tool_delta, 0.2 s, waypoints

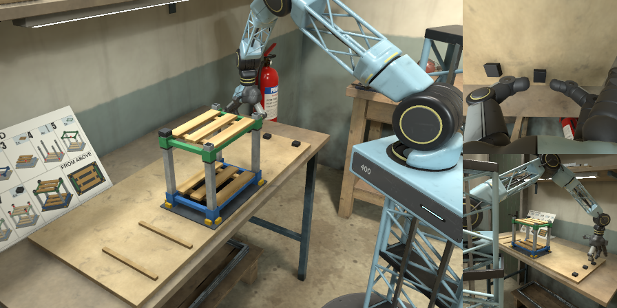R 58 666 1506, 1 100 0, -81 1 59, 35, tips 0 -31 158, 30 125 157, 0 28 160, -30 125 157. Base. Camera 718, -1 47 88, 100 2 0

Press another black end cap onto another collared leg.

R500500506t500500499i500499501m500501500r500500500 B500500500
